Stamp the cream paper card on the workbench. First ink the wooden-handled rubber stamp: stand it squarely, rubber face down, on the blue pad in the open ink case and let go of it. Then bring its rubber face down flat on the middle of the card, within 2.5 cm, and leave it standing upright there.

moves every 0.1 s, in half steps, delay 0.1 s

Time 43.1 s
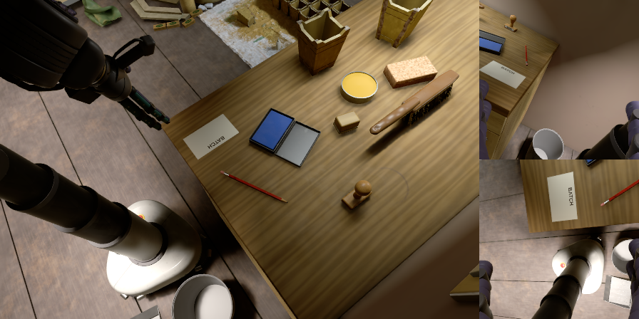C563 R460578317510591539553528420083t500450596i508549597m492549597e417498306 L390594387569519430437467430083t500550596i508451597m492451597e331543399

hold
R500504500 L500504500
R500516500e500516500 L500516500e500516500
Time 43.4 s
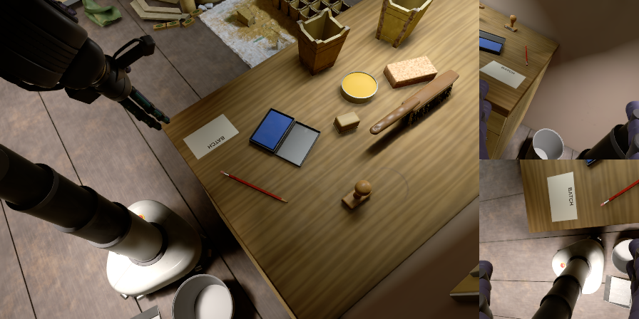C563 R460578317510591539553528420083t500450596i508549597m492549597e418498306 L390594387569519430437467430083t500550596i508451597m492451597e331543399

R500532500e498534500 L500532498e500532500
R500544498e502542500 L500544498e500544500
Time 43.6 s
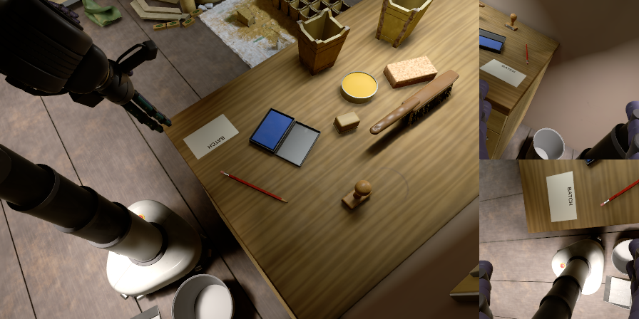C563 R460582317510591539553528420083t500450596i508549597m492549597e418502306 L390598387569519430437467430083t500550596i508451597m492451597e331547399

R500548498e508542498 L500548500e502548501
R500546500e508540498 L500546500e502546501
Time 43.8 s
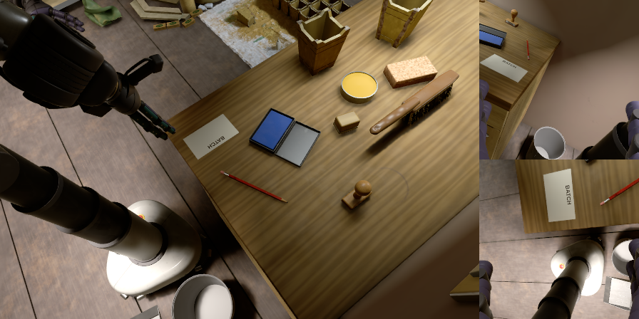C563 R459587317510591539553528420083t500450596i508549597m492549597e419507305 L390604387569519430437467430083t500550596i508451597m492451597e331552399

R500540500e502538500 L500540500e500540500
R500538500e500538500 L500538500e500538500
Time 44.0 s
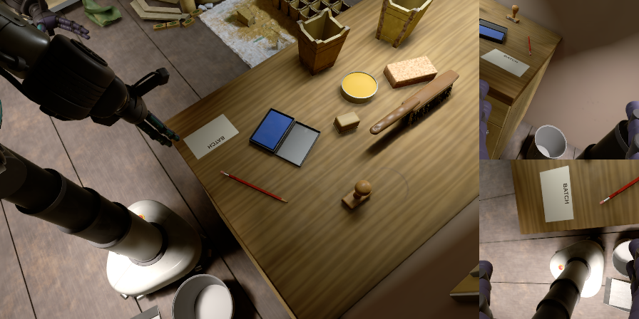C563 R460592317510591539553528420083t500450596i508549597m492549597e419511305 L390608387569519430437467430083t500550596i508451597m492451597e331557399

R500538500e500540500 L500538500e500538500
R500538500e498540500 L500538500e500538500
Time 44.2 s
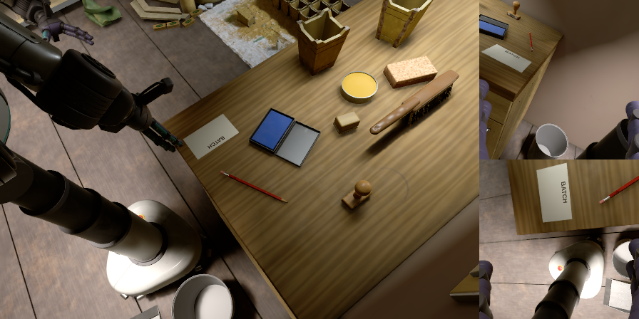C563 R460597317510591539553528420083t500450596i508549597m492549597e419515305 L390613387569519430437467430083t500550596i508451597m492451597e331561399

R500538500e496540501 L500536500e500538500
R500530500e488540503 L500528500e496532499
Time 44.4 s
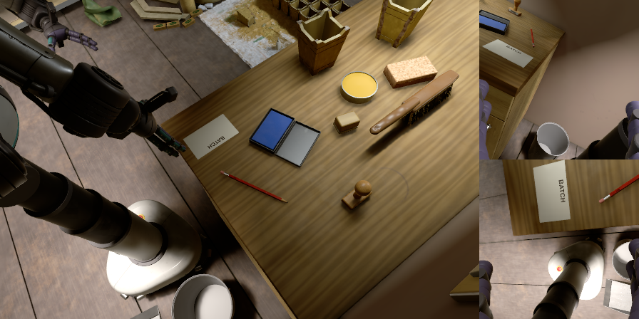C563 R460601317510591539553528420083t500450596i508549597m492549597e419520305 L390617387569519430437467430083t500550596i508451597m492451597e331566399

R500514500e486526503 L500514500e495518497
hold
